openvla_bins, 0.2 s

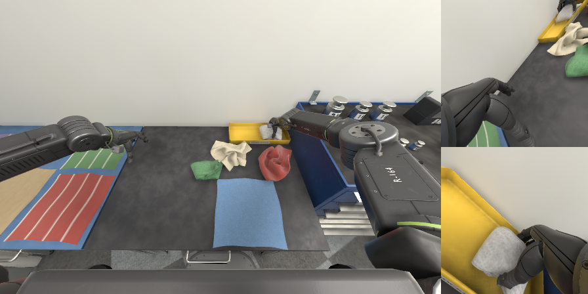R 280 -87 805, 0 60 80, 0 -80 60, 67, tips 13 1 105, 17 80 105, 3 81 105, -11 75 102, -23 76 91. L -311 11 558, 0 64 77, -26 74 -62, 81, tips 13 10 103, 20 -89 104, 5 -89 105, -8 -34 56, -17 -33 50. Base. Head 0 50. Camera 1398, 0 -64 -77

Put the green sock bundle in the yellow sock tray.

128 119 115 127 127 129 210 128 128 128 128 128 128 128 128 128 128 128 128 128 127 129 128 128 128 128 128 128 255 128 128 128 128 128 128 128 128 128 128 128 128 128 128 128 128 128 128 128 128
